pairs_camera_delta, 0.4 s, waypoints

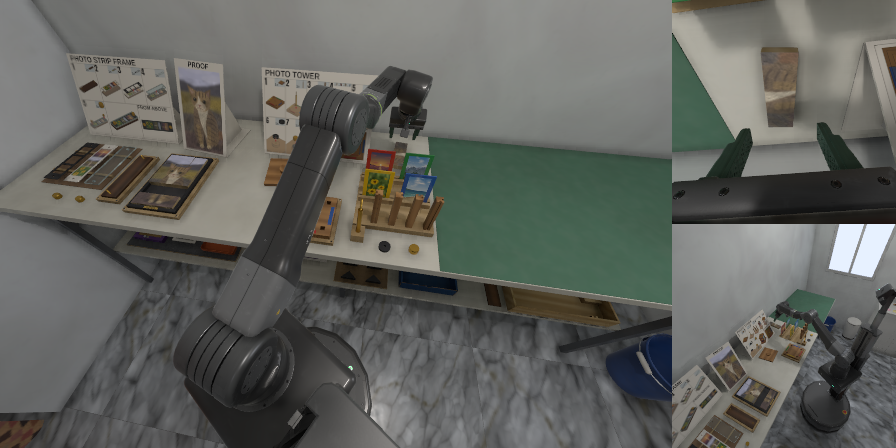R 242 -322 894, 10 22 97, -98 -14 14, 71. Camera 646, 0 -59 -81

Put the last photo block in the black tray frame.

position x=+8 y=+1 z=+4 rotation rx=+0.5 ry=+1.2 rz=+3.4
